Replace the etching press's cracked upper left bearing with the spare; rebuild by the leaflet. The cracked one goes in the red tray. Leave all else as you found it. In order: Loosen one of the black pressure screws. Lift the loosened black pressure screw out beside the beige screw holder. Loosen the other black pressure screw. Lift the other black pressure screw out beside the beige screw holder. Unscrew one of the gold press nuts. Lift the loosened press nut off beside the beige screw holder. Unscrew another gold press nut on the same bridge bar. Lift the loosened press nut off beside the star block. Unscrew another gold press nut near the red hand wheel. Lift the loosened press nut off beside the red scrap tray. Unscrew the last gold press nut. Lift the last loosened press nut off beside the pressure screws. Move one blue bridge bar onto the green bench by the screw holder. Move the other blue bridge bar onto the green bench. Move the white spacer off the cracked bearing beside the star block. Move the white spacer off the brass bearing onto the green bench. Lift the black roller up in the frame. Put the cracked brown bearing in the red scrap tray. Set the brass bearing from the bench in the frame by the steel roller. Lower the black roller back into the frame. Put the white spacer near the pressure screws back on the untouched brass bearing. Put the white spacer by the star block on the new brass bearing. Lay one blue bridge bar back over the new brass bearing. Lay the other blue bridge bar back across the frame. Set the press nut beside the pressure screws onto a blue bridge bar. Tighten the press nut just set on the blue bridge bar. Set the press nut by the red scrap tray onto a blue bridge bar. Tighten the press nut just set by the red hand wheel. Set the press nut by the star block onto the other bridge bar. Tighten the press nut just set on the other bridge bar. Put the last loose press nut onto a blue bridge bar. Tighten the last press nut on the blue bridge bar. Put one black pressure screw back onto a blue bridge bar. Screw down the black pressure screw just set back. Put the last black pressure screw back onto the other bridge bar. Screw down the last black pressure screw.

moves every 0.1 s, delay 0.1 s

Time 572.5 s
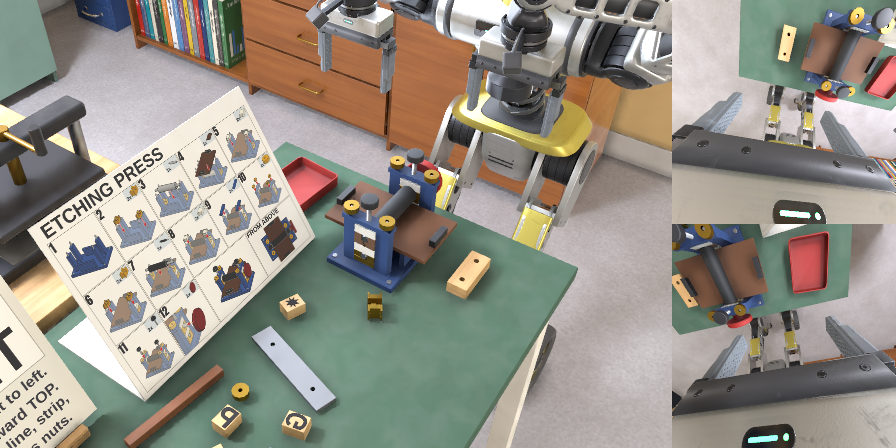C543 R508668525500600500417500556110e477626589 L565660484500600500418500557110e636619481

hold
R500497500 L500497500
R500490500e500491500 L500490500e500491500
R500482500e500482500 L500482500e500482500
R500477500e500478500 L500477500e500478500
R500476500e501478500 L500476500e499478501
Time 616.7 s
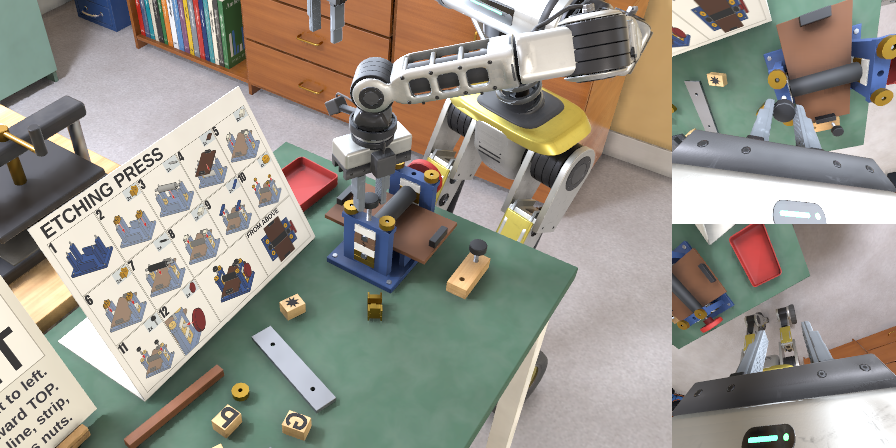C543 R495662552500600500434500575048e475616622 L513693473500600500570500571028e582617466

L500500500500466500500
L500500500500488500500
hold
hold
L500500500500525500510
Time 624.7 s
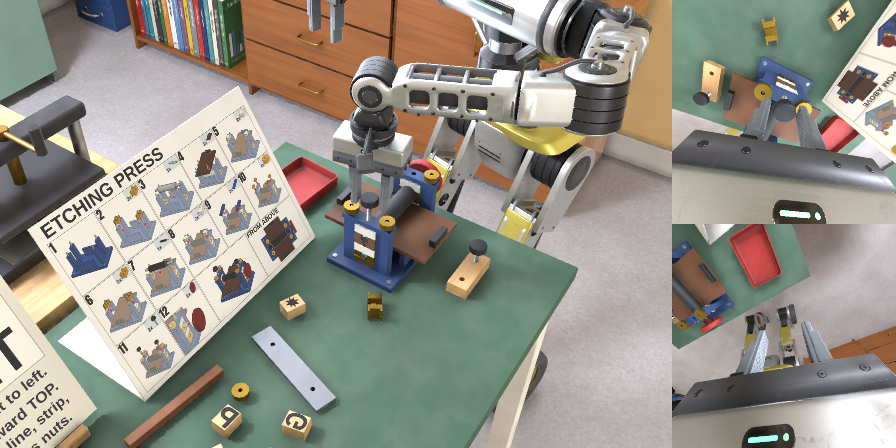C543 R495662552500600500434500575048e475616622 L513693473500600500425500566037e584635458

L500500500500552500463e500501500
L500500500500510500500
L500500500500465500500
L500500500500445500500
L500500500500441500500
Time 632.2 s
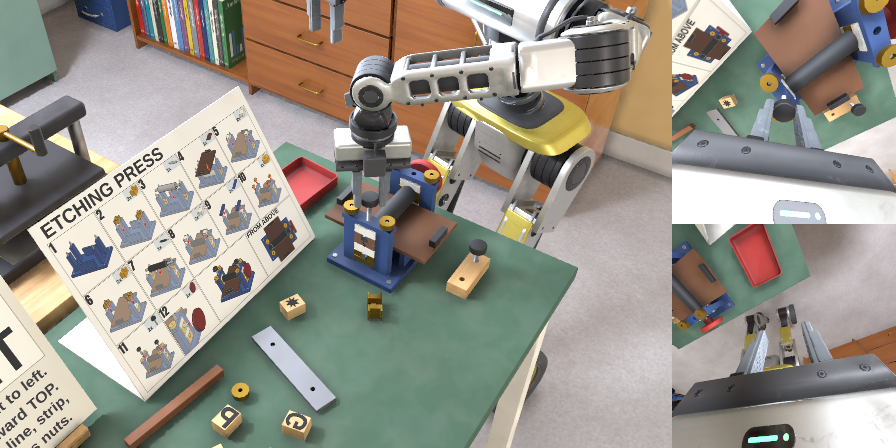C543 R495662552500600500434500575048e475616622 L513693473500600500595500530028e583621464

L500498501500441500500
L500498500500444500500
L500499500500465500500
L500499500500488500500
hold
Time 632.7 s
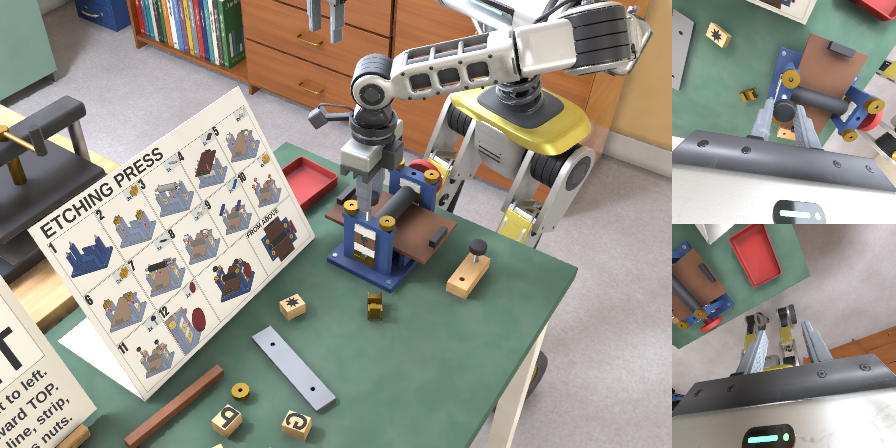C543 R495662552500600500434500575048e475616622 L513692473500600500549500587028e582617467

L500500500
L500499500
L500493500
L500485500500504500500
L502483499500524500500
L504485499500546500500e508500496
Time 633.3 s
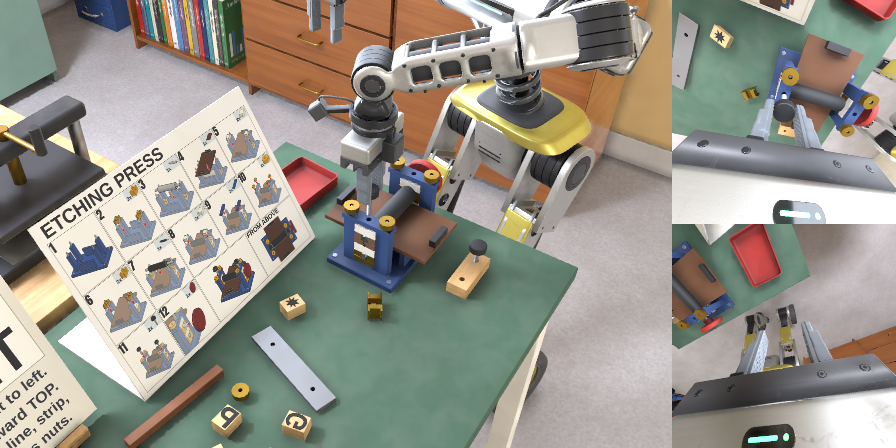C543 R495662552500600500434500575048e475616622 L514687473500600500561500579028e584615466

L507490498500556500500e510503494
L511493497500557500500e512506491
L514496496500558500500e515508489
L516499495500558500500e517508489
L519503495500558500500e518509489
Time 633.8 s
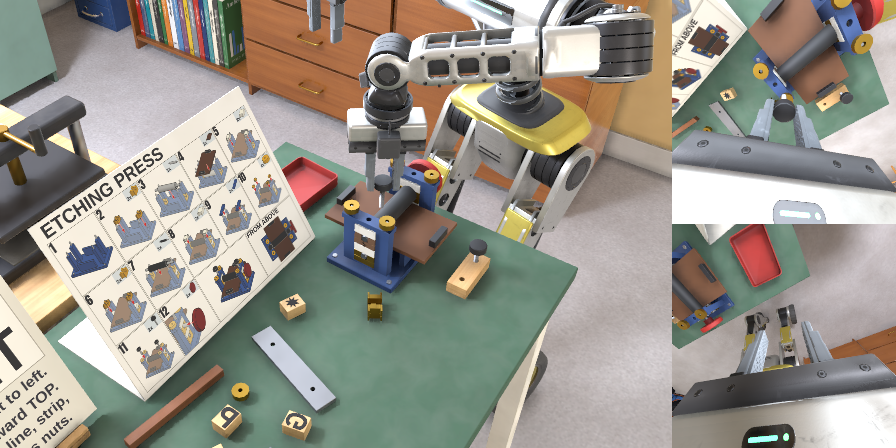C543 R495662552500600500434500575048e475616622 L520684471500600500599500484028e591619461

L520506494500558500500e520511489
L522508494500558500500e521513489
L523510494500558500500e523513490
L524512493500558500500e523513491
L524514493500558499500e524515491
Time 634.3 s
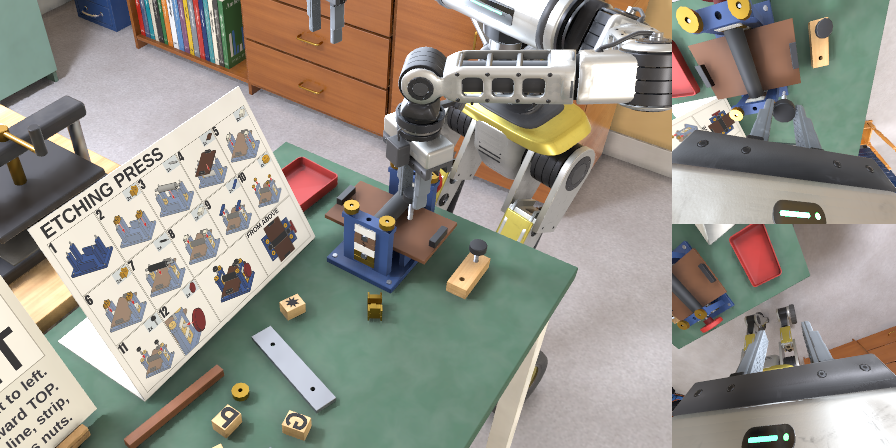C543 R495663552500600500434500575048e475616622 L532688468500600500531500405028e603625456

L524515493500558500500e524516492
L524517494500558500500e523514494
L523518494500558500500e522512496
L521519494500558499500
L519520494500558500500
